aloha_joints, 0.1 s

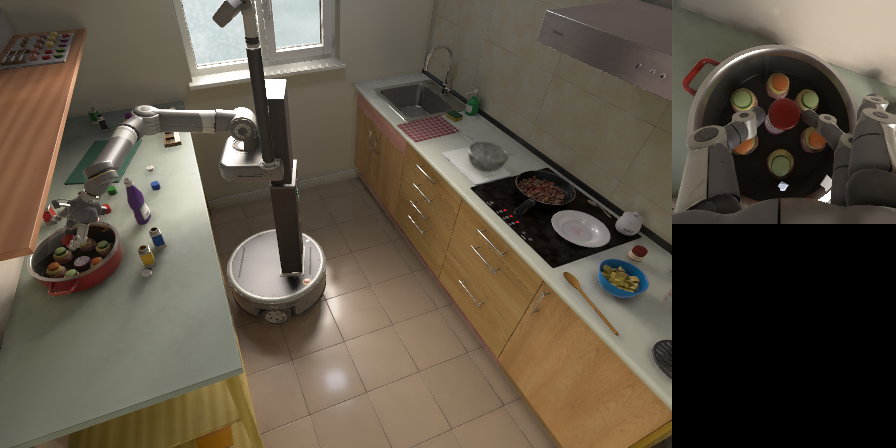R joints -8 79 89 84 -140 86 126, 609 580 132, 56 33 -76, 58 -81 7, 50, tips 0 -38 176, 30 108 170, 0 35 178, -30 106 171. Torso joints 801. Base. Camera -294 1589 1122, -3 -73 -68, -100 4 0
[-0.145, 1.370, 1.557, 1.463, -2.452, 1.501, 2.202, 0.33, 0.000, -0.038, 0.176, 0.030, 0.108, 0.170, 0.000, 0.035, 0.178, -0.030, 0.106, 0.171, 0.801, 0.000, 0.000, 0.000]

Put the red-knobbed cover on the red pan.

[-0.145, 1.370, 1.558, 1.463, -2.451, 1.501, 2.202, 0.34, 0.000, -0.038, 0.176, 0.030, 0.118, 0.163, 0.000, 0.036, 0.178, -0.030, 0.122, 0.160, 0.801, 0.000, 0.000, 0.000]
